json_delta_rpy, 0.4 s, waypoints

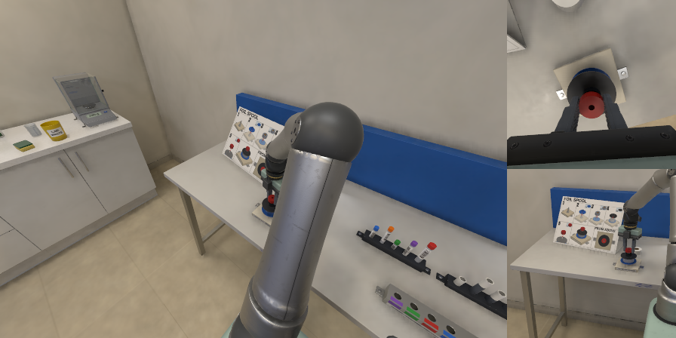R 286 -385 94, 0 0 -100, -97 26 0, 34. Base. Camera -11 84 668, 51 -60 -61, -76 -65 0

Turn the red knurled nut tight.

{"arm": {"position": {"x": 0.5, "y": 0.6, "z": -0.1}, "rotation": {"roll": 0.0, "pitch": 0.0, "yaw": -51.2}, "grip": 0.00}, "base": {"forward": -0.2, "left": 0.0, "turn_left": 0.0}}
